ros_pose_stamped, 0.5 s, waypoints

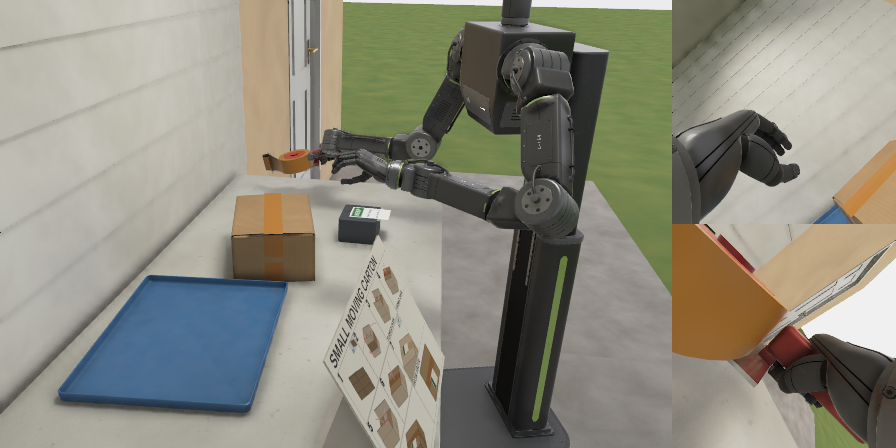R 426 -581 111, -17 -42 -89, 16 -90 40, 0, tips 30 51 87, 16 27 65, 4 25 64, -7 22 62, -18 24 63. L 466 97 301, 78 -33 -53, -49 20 -85, 20, tips 12 -23 104, 17 -55 105, 3 -55 105, -11 -56 102, -23 -58 92. Base. Camera 636 1411 746, -11 -91 -40, -99 11 1
right_pose: {position: {x: 0.4265, y: -0.5810, z: 0.1111}, orientation: {x: 0.970, y: 0.063, z: -0.100, w: 0.210}}
right_gripper: {position: 0.0000}
right_thumb: {thumb_x: 0.0301, thumb_y: 0.0512, thumb_z: 0.0872}
right_index: {index_x: 0.0160, index_y: 0.0269, index_z: 0.0648}
right_middle: {middle_x: 0.0045, middle_y: 0.0252, middle_z: 0.0643}
right_ring: {ring_x: -0.0070, ring_y: 0.0217, ring_z: 0.0624}
right_little: {little_x: -0.0183, little_y: 0.0241, little_z: 0.0631}
left_pose: {position: {x: 0.4656, y: 0.0969, z: 0.3008}, orientation: {x: -0.484, y: 0.728, z: -0.406, w: 0.267}}
left_gripper: {position: 0.0199}
left_thumb: {thumb_x: 0.0125, thumb_y: -0.0227, thumb_z: 0.1045}
left_index: {index_x: 0.0174, index_y: -0.0551, index_z: 0.1053}
left_middle: {middle_x: 0.0033, middle_y: -0.0553, middle_z: 0.1051}
left_ring: {ring_x: -0.0107, ring_y: -0.0560, ring_z: 0.1021}
left_little: {little_x: -0.0234, little_y: -0.0577, little_z: 0.0919}
base: {forward: 0.0000, left: 0.0000, turn_left: 0.000}

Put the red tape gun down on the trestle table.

right_pose: {position: {x: 0.4182, y: -0.5836, z: 0.0471}, orientation: {x: 0.972, y: 0.067, z: -0.094, w: 0.205}}
right_thumb: {thumb_x: 0.0282, thumb_y: 0.0615, thumb_z: 0.0808}
right_index: {index_x: 0.0171, index_y: 0.0378, index_z: 0.0438}
right_middle: {middle_x: 0.0045, middle_y: 0.0361, middle_z: 0.0474}
right_ring: {ring_x: -0.0082, ring_y: 0.0336, ring_z: 0.0389}
right_little: {little_x: -0.0192, little_y: 0.0329, little_z: 0.0376}
left_pose: {position: {x: 0.4654, y: 0.0972, z: 0.3009}, orientation: {x: -0.484, y: 0.728, z: -0.407, w: 0.266}}
left_thumb: {thumb_x: 0.0126, thumb_y: -0.0230, thumb_z: 0.1050}
left_middle: {middle_x: 0.0033, middle_y: -0.0554, middle_z: 0.1051}
left_ring: {ring_x: -0.0107, ring_y: -0.0556, ring_z: 0.1021}
left_little: {little_x: -0.0233, little_y: -0.0576, little_z: 0.0919}
base: {forward: 0.0001, left: -0.0001, turn_left: 0.000}
